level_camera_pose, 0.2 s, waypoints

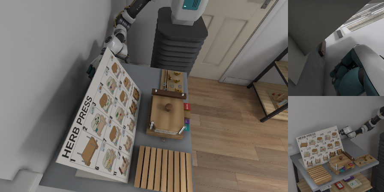R -201 545 461, -50 75 -44, 6 -48 -88, 0, tips 21 44 80, 18 48 125, 6 44 75, -10 40 67, -22 38 60. Base. Camera 608, 6 80 59, 100 -8 0
R450636365450575456506452412000t500500500i500500500m500500500r500500500l500500500 B500500500

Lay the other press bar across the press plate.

R448639357454574450516452414000
